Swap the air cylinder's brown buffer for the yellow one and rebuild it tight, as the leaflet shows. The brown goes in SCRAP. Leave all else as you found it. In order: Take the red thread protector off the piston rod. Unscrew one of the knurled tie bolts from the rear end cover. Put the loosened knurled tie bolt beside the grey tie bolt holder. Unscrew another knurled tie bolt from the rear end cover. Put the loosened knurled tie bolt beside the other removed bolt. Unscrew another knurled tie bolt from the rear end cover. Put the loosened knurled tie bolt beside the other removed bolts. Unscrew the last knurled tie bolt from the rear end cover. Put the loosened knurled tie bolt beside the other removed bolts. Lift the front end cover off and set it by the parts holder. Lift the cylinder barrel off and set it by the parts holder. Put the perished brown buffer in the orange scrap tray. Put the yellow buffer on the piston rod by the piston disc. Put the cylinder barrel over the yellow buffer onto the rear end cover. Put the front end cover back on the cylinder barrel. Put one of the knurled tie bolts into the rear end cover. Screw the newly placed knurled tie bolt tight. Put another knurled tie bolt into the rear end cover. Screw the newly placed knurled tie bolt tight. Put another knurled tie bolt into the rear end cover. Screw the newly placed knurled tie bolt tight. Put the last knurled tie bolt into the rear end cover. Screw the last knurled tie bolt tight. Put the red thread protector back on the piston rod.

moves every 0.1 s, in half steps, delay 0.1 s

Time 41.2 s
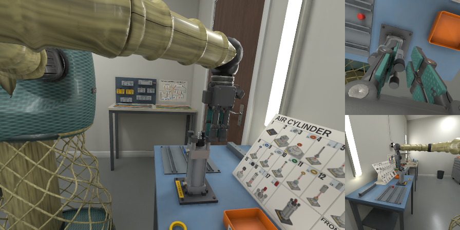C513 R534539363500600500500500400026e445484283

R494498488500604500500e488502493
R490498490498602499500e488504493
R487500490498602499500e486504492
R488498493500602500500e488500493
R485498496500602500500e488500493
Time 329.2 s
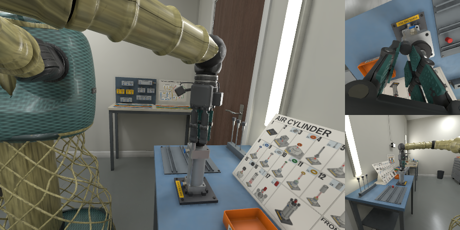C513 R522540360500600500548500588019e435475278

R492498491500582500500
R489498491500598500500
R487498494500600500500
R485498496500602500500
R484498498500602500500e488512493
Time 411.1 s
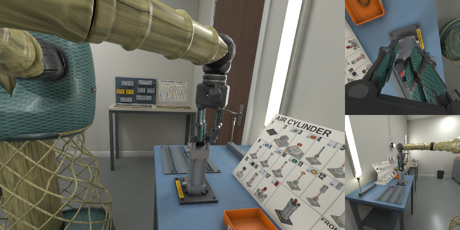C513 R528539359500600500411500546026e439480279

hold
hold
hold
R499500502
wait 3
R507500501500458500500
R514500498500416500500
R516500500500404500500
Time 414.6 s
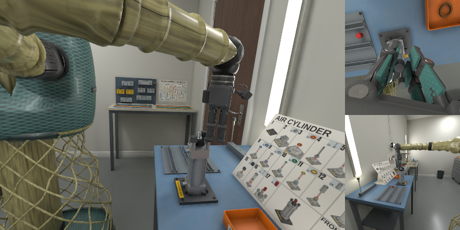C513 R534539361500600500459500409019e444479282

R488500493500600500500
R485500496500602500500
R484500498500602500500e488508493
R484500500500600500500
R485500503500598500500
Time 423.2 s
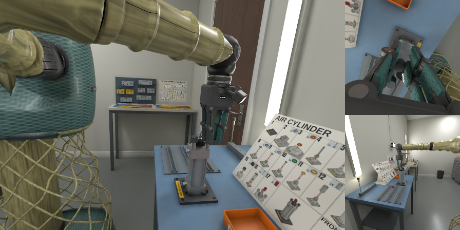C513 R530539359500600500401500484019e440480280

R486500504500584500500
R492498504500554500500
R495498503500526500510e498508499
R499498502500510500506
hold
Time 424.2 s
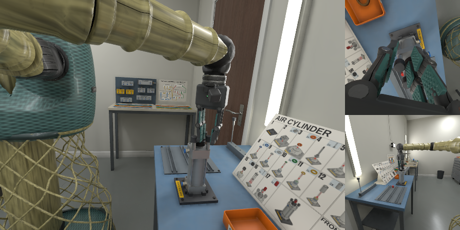C513 R528539359500600500411500546026e439480279

R514500498500416500500
R517498498500404500500
R514498501500404500500
R513500506500402500500
R514500508500398500500e514504508
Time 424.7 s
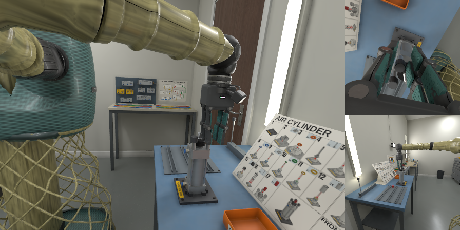C513 R531539359500600500404500471026e440479280

R513498510500398500500e514506508
R510498513500398500500e514502508
R506498515500398500500e512498507
R503500515500398500500
R502500517501400498500
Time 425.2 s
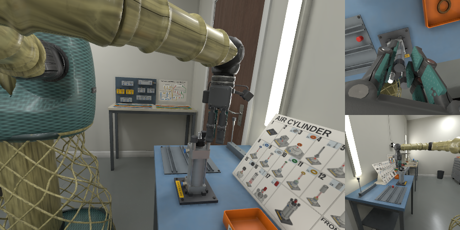C513 R534539362499600500470500405026e444480283

R499498517501396498500
R496498518500396500500
R493498515500402500500e506502505
R494500511500432500500e503506502
R496500505500466500486e502504501
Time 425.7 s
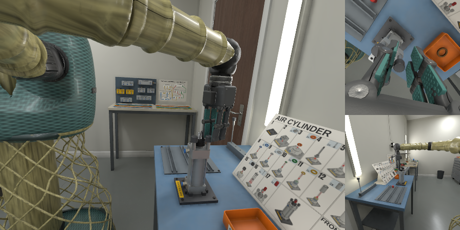C513 R534540366500600500558500419026e446479284

R499498502500486500500
hold
hold
R500498500500512500500
R504498495500550500500
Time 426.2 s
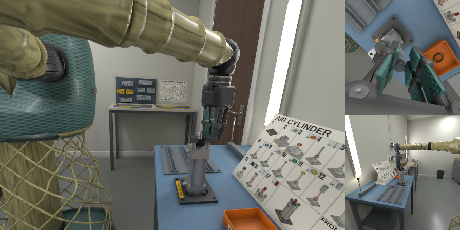C513 R533540366500600500565500424019e446479284

R506498489500588500500
R504498485500602500500e494502495
R501498486500602500500e492504494
R498498486500602500500e489504491
R496498486500602500500
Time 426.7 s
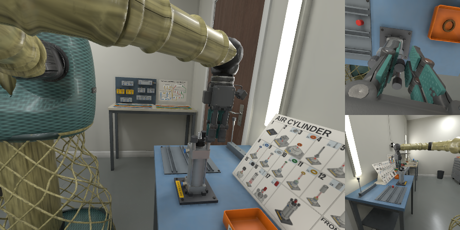C513 R534540363500600500488500401019e445479283

R493498487500602500500
R490498490500602500500
R487498490500602500500
R487498494500602500500e488506493
R485498496499602502500
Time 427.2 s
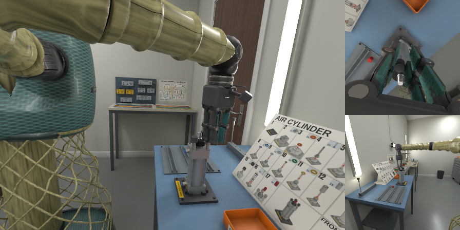C513 R532540359500600500411500454019e442479281

R484498500500602500500
R485498503500600500500
R486498504499586502500
R492498504499558502500
R498498503500530500510
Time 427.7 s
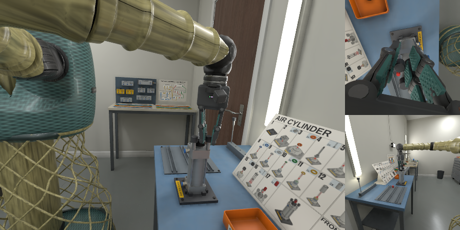C513 R528540359500600500408500538019e439479279

R499498502500510500506
hold
R499500502500500500500
R502500501500486500500
R507500501500446500500e506508502
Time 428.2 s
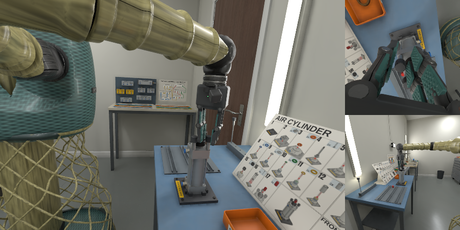C513 R528540359500600500410500545026e439479279

R514498498500414500500
R516500500500404500500
R516498502500404500500
R512498507500400500500
R513498510500398500500e512502507
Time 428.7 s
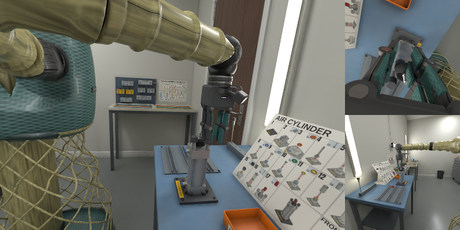C513 R532540359500600500406500466026e441479281

R511500511500398500500e512504507
R509500512500398500500e512504507
R506498515501398498500
R504498518501398498500
R501498518500396500500
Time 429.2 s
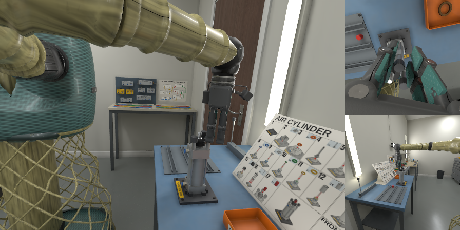C513 R534540362500600500484500401026e445479283

R499500517500396500500
R495500516500396500500
R493498512500410500500e505504504
R494498508500442500500e502506501
R496500505500472500486e502502501
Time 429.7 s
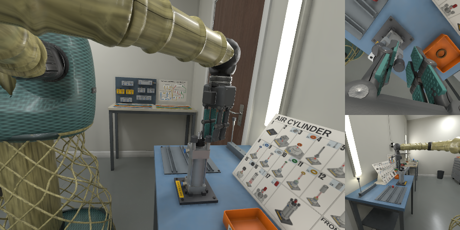C513 R534540366500600500560500420026e446479284

hold
hold
hold
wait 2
R504498495500542500500
R506498489500586500500
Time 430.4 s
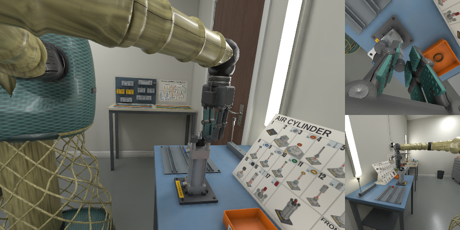C513 R533540366500600500566500425019e447479284

R504498488500600500500e494504495
R501498486500602500500
R498498486500602500500
R496498486500600500500
R491498488500600500500
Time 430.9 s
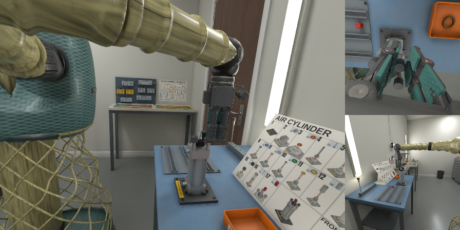C513 R534540362500600500472500404019e444479283

R490498490500602500500e488504493
R487498490500604500500e488506493
R487498494500602500500e488504493
R485498496500602500500e488500493
R484498500500602500500e489500494
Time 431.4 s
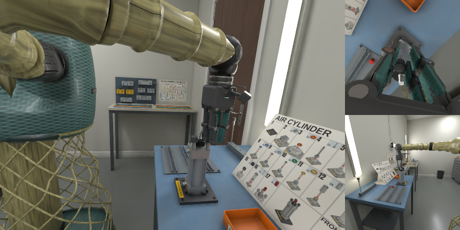C513 R532540359500600500409500459019e441480281

R485498503499600502500e492504494
R486498504500592500500
R490498503500562500500
R495498503500534500510
R498498503500514500506
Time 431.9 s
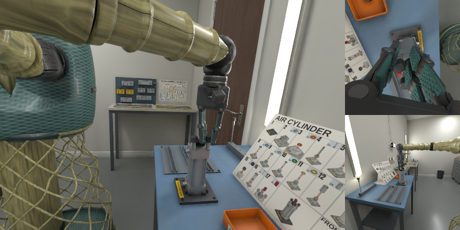C513 R528540359500600500409500542019e439480279

hold
hold
R502500501499490502500
R507500501499454502500
R512498497500420500500
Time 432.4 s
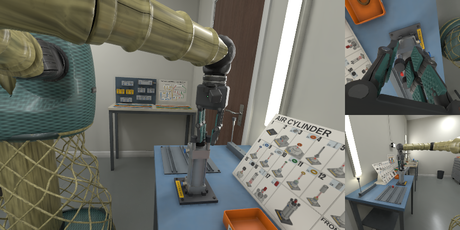C513 R528540359500600500410500543026e439480279

R514498498501406498500
R514498501500402500500
R513500506500400500500e511500506
R513500510500400500500e512504507
R511500511500400500500e514502508
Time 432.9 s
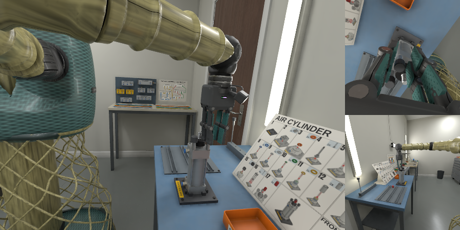C513 R532540359500600500408500460026e441479281

R510498513500400500500e512498507
R509498515500396500500e512498507
R505498517500396500500e511502506
R502500517501398498500
R498500516501398498500
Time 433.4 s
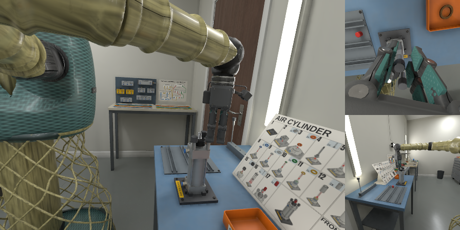C513 R534540362500600500481500402026e445479283

R495498516500396500500
R493498515500404500500
R494498511500436500500
R496500505500468500486
R499500502500488500500
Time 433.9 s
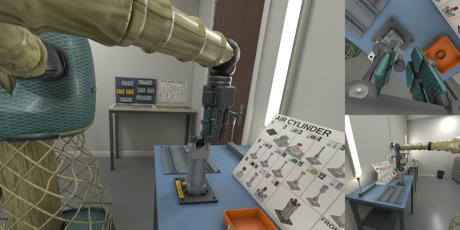C513 R533540366500600500562500421026e446479284

hold
hold
R501498498500514500500e502506501
R503498492500554500500
R504498488500590500500
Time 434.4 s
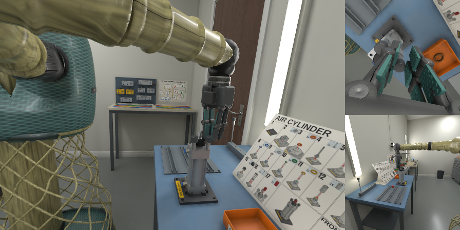C513 R533540366500600500558500419019e446479284

R503500487500602500500
R500500487500602500500e494506495
R497498488500602500500
R494498488500602500500
R491498488500602500500
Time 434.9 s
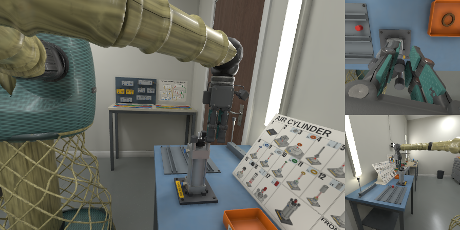C513 R534540362500600500476500403019e445479283

R487498490500602500500
R486498492500602500500e488504493
R487498494500602500500e488506493
R484498498500602500500e489502494
R484498500500600500500e491500495
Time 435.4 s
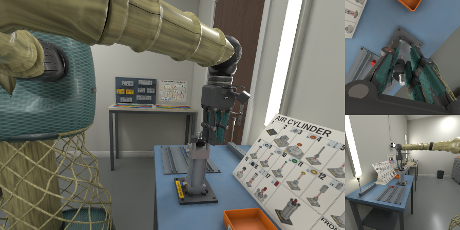C513 R531540359500600500406500465019e441480281

R485498503500598500500e492500497
R486498504500584500500e494504495
R492498504500554500500
R496498505500526500510
R499498504500510500506
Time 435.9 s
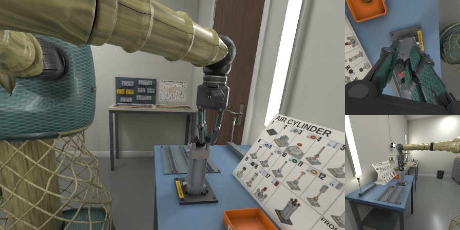C513 R528540359500600500409500541019e439480279

hold
R500500500
hold
hold
hold
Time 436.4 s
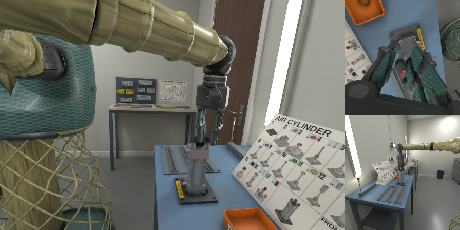C513 R528540359500600500411500546026e439480279

R507498501500460500500
R512498497500418500500
R516500500500402500500
R514500501500402500500
R513498506500402500500e512504507
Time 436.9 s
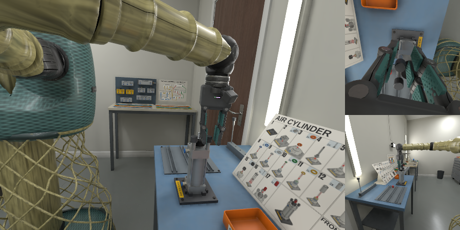C513 R530540359500600500400500498026e440479280

R513498510500400500500
R513500510500398500500
R511498511500398500500
R506500515500398500500
R503500515500398500500e509506505
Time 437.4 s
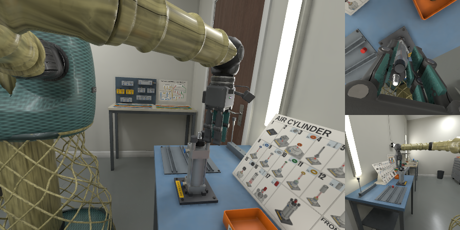C513 R534540361500600500444500417026e444479282

R502498517501398498500
R499500517501398498500
R496498518500396500500
R493498515500400500500
R494498511500432500500
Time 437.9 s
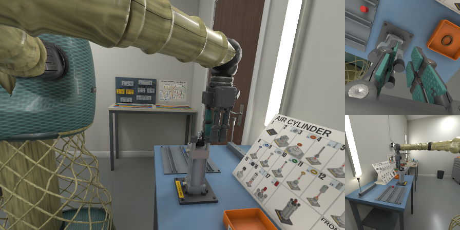C513 R534540365500600500537500407026e446479284

R496500505500466500486
R499500502500488500500
R499500502
R499500502500500500500
R500500500500510500500
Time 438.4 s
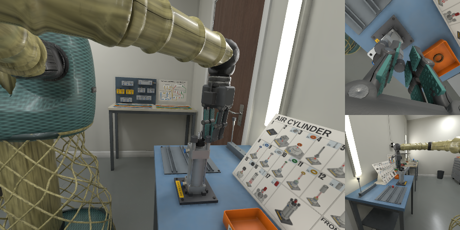C513 R533540366500600500566500425020e446479284

R503498492500550500500e498506499
R506498489500588500500e497506498
R504498485500604500500e494504495
R501498486500606500500
R498498486498604499500
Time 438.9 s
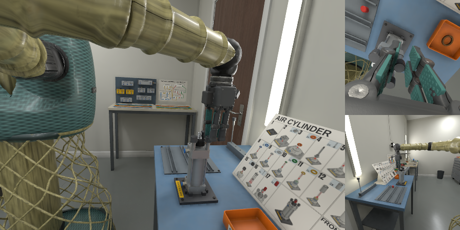C513 R534540364500600500518500402020e446480283

R497498488498604499500
R494498488500604500500
R490500490499604502500
R486500492499604502500e489504494
R485498496500606500500e488508493
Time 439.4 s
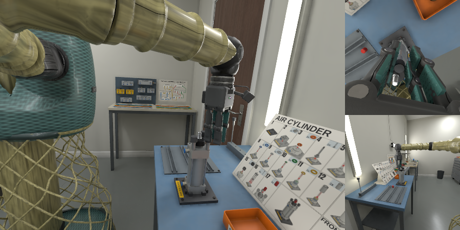C513 R533540360500600500429500429020e443479282

R485498496498606499500e488506493
R486498499500604500500e489498494
R485498503500602500500e492498497
R488498506500588500500e495504496
R492498504500558500500e497504498
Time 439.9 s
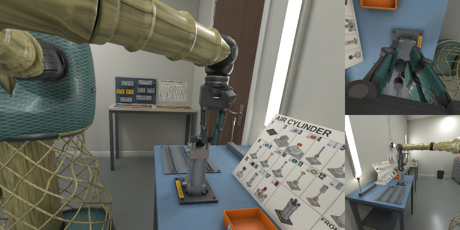C513 R529540359500600500402500518020e439480280

R496500502500532500510
R497500500500514500506
hold
hold
R500498503
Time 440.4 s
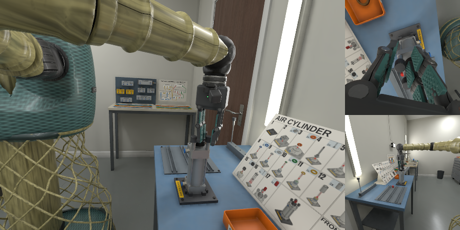C513 R528540359500600500411500545026e439480279

hold
hold
hold
R506500499500460500500
R512498497500418500500
R515498497500402500500
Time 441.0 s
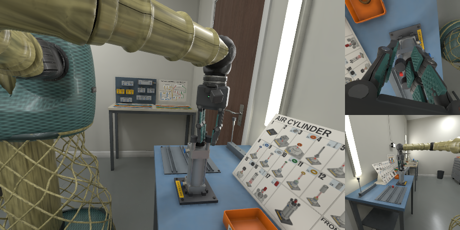C513 R528540359500600500406500535026e439480280

R514500501500400500500
R513500506500400500500
R514498508500400500500e512502507
R511498511500400500500e512504507
R510500513500400500500e512502507
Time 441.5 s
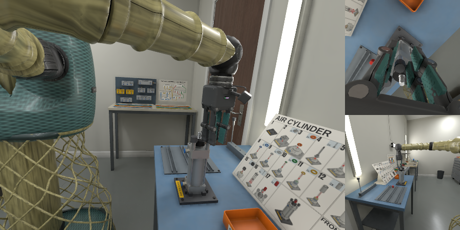C513 R533540360500600500423500437026e443480282

R507498513501400498500e509502505
R505498517501396498500
R501500518500394500500
R498500519500396500500
R495498516500396500500
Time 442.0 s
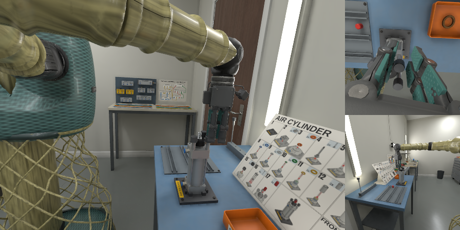C513 R534540363500600500500500400026e445479283

R487498507500396500500e495508496
R480498500500400500500
R481500492500404500500
R486498492500410500500
R489500494500438500500
